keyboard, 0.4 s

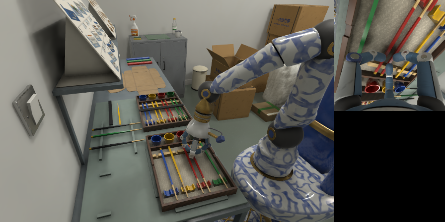R 96 521 505, -18 97 -18, -95 -21 -22, 19, tips 0 -17 133, 15 9 132, -16 9 133. Base. Camera 569, 0 54 84, 100 0 0

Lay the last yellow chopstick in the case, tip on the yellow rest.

> r22 x1
